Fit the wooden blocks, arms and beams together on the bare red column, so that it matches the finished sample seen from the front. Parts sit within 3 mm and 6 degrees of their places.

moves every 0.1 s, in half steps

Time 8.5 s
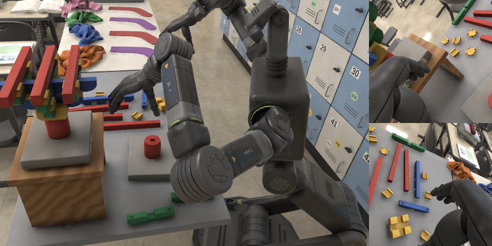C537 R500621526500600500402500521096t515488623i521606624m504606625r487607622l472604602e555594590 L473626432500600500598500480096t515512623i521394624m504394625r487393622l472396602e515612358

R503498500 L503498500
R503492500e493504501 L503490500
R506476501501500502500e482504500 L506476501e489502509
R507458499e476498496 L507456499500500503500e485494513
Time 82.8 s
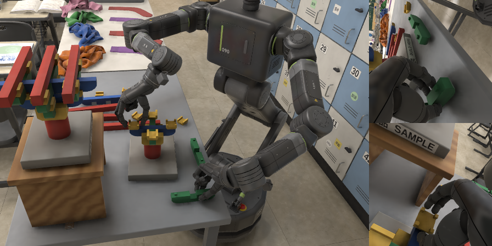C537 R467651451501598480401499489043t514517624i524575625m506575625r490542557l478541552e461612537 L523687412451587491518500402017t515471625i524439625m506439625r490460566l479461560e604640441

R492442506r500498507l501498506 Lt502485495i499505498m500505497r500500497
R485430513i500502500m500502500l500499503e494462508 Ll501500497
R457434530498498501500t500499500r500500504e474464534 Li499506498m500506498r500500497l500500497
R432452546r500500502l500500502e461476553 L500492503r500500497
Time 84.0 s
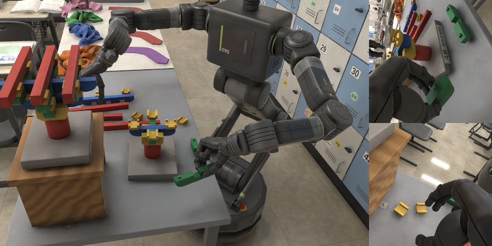C537 R425650477503597477401499485049t515515624i524579625m506578625r490540566l479539559e444613569 L522660412455586476546500411016t515469624i524439625m507439625r490459557l479459552e616632439

R400540564e488514570 L466412531498460501500
R400540564499498498500e491512565 L453424544501458502500
R402538563497498500500 L441442554501458502500r500498499
R403538562497498500500 L432456559501458502500
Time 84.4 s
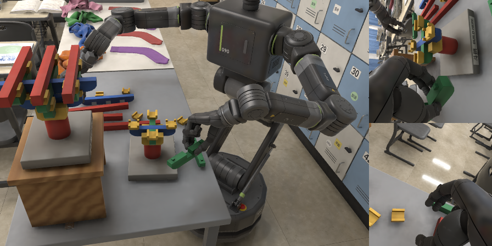C537 R408657488504597477401500484049t515515624i524579625m506578625r490540566l479539559e442615582 L514648419462586466566500425016t515469624i524439625m507439625r490458557l478458551e616627438

R403536562497498500500 L427468563498460501500
R402538563 L424474565498460501500
R403538562498498501500 L424478565498458501500
R409540560498498501500e501510517 L424476565500458503500
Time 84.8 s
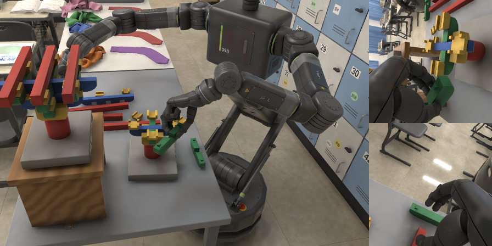C537 R387666501505597476402500482049t515515624i524579625m506578625r490540566l479539559e442619589 L498643432474585455586499449016t515469624i524439625m507439625r490457556l478458551e605625437

R418542555498498501500e502508512 L424476565500458503500
R432544546497498500500 L424478565498458501500
R453544531 L426478564498458501500
R473542517 L426478564498460501500e389472529
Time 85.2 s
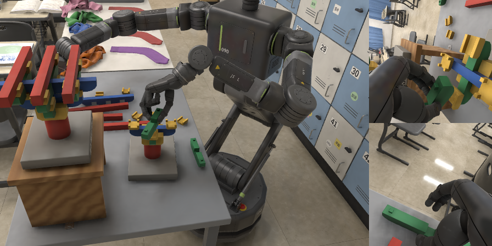C537 R375674508506597475402501481049t515515624i524579625m506578625r490540566l479539559e442621590 L485639442485585450596500471016t515469624i524439625m507439625r490457556l478458551e586622439

R489526506 L427480563498460501500
L429486561498460501500
L435500556498462501500
L444516549498466501500
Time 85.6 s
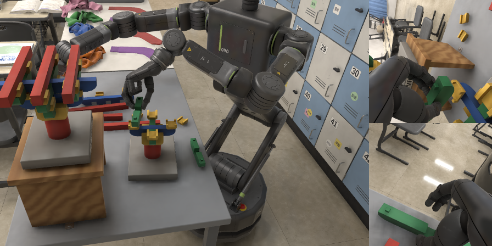C537 R373677509505597474402500481049t515515624i524579625m506578625r490540566l479539559e443623589 L470638455500585447600500500016t515469624i524439625m507439625r490457556l478458551e565617448

L466528528498476501500
L485532513500486500500
L498520501500494500500
L503508500
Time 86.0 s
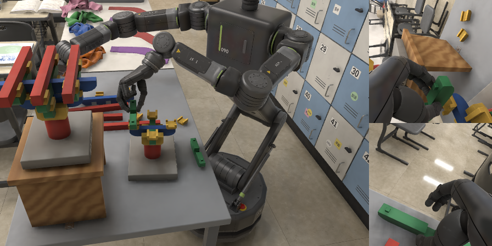C537 R373677509505597474402500481049t515515624i524579625m506578625r490540566l479539559e443623589 L467643457505585447600500509016t515469624i524439625m507439625r490457556l478458551e558619453

hold
L503498503
hold
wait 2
R506496498 L507498496
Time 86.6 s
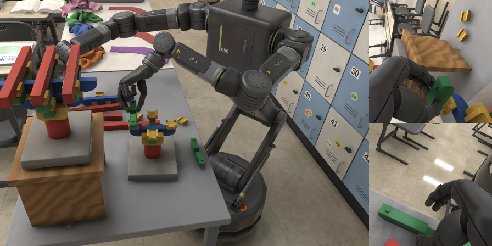C537 R373677509505597474402500481049t515515624i524579625m506578625r490540566l479539559e443623589 L466643458505585447600500509016t515469624i524439625m507439625r490457556l478458551e558619453

hold
hold
hold
Rt500502500i500498500m500499500 L504502499500502503500
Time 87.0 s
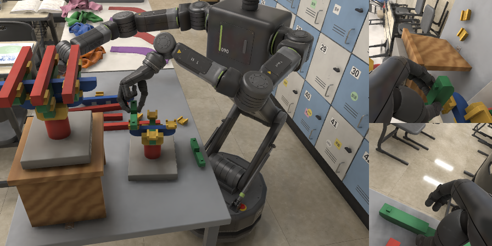C537 R374677509505597474402500481049t515515624i524579625m506578625r490540566l479539559e443623589 L467643457505585447600500509016t515469624i524439625m507439625r490457556l478458551e559619453

Rt500503500i500499500 L503506497499504506500
Rt500508500i500496500m500497500r500500499l500500499 L505510496
Rt500501500i500499500m501500500r500501500l500500501 L503508500
Rt500506500i500496500m500497500r500500499l500500499 L503508500500502500500
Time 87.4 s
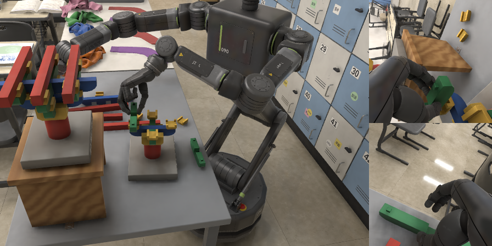C537 R374677509505597474402500481041t515520624i524576625m506576625r490540565l479539559e443623589 L467645457502585447600502507016t515469624i524439625m507439625r490457556l478458551e560621452

Rt500498500i499500500m500500501r500500501l500500501 L501508502
Ri500501500 L503506500
Ri500501500 L503502500
L503498500500502500500
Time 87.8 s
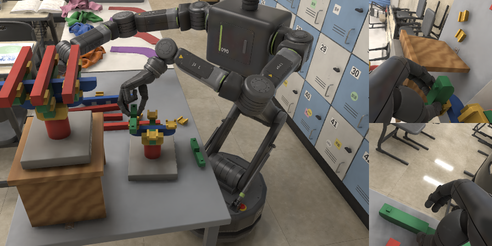C537 R373677509505597474402500481043t515518624i524576625m506576626r490540566l479539560e443623589 L467647457502585447600502506016t515469624i524439625m507439625r490457556l478458551e560622452

hold
hold
L503498500
R503506500t500505500i500495500m500494499 Lt501493498i500503499m499504498
R503526500t500511500i500489500m500488499 L503500500t500499500i500501500m500501500
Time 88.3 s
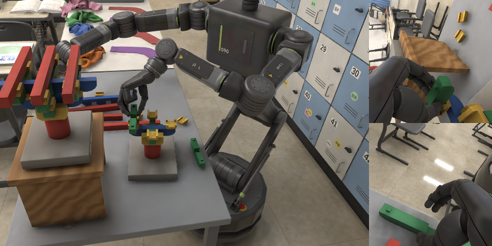C537 R373678509505597474402500481042t515519624i524575625m506576626r490540566l479539560e443623589 L467647457501585447600502505016t515469624i524438625m506439625r490457556l478458551e561622452

R503542500t500512500i500488500m500487500 Lt500501500i500499500m500499500
R503544500t500511500i500488500m500488500 L503502500t500501500i500498500m500498500
R503532500t500509500i500494500m500495500 Lt500502500i500498500m500497500
R503516500t500499500 L503498500t500502500i500497500m500497500
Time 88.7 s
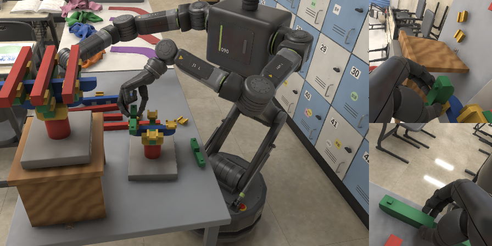C537 R373686509505596474402500481017t515530625i524562626m506562626r490540566l479539560e443626588 L467647457501585447600502505020t515471624i524436625m506437625r490457556l478458551e561622452

Rt500503499i499498499m500498499r500500499l500500499 L503488500t500508500i500492500m500491500r500501502l500501502
Rt501509497i499495498m500495498r500500497l500500497 L503472500t500510500i500489500m500488500r500501504l500501503
Rt501514495i499494497m500494497l501500497 L506452501503498500500m500490500l500501503
Ri499495498r500500497 L514432501506498501500r500502506l501502505e499462496
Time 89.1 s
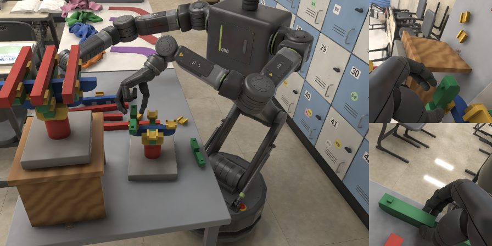C537 R373687509505597474402500481016t515530624i524561625m506561625r490540564l479539557e443627588 L467643457501585447600502505040t515480624i524426625m506425625r490458559l478459554e560620452

Rt501514496i499493498m499493498r500500497l501501498 L537426503513496500500i500498500r500501505l501501504e513462487
Rr500500497l500500498 L569432508517494502500r500501505l500500503
R504486499r500500497l500500498 L600456511521494501500r500500502l500500502
R504468499r500500497l500500498 L617486512523494502500r500500502
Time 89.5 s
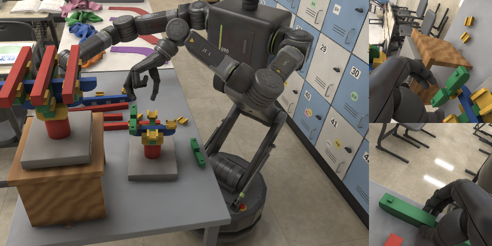C537 R373686509505597475402501481015t515531624i524561625m506561625r490540561l479540555e444626588 L478631459502590456600502509043t515482624i524424625m506424625r490460565l478460558e566616447

R503442500 L622512513524494501500
R501420502m500493497r500501497l500501498 L626524515524492501500
R504402502501502502500 L625530516523492499500
R507386499e492454506 L622538516523492499500
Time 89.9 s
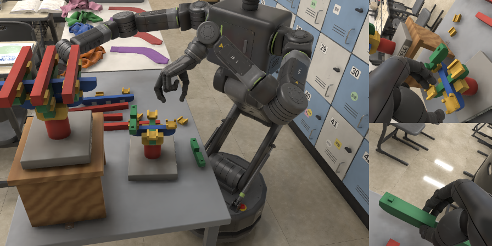C537 R374673509505597475402500481015t515531624i524561625m506561626r491541558l479541553e443622590 L501635462502595470599502513043t515482624i524424625m506424625r490460566l478461559e583623441

R517380496r499501499l500501498e494450508 L610556513524494501500e604546484
R537382488500502500500 L591580510523494502500
R564400480 L565600506523494502500
R589422470502502499500r500502499 L539616504524494501500
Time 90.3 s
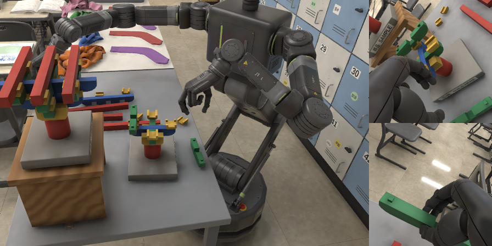C537 R380652507504597475401500483015t515531624i524561625m506561626r490541557l478541551e442613592 L518649464502599484598501517043t515482624i524424625m506424625r490460566l478461559e603633439

R607448466503502500500 L520616499523494502500
R617468463 L509610498521494503500
R622476462502502499500e500488490 L503594497515494503500
R622480462502502499500e499486477 L503576500510496502500
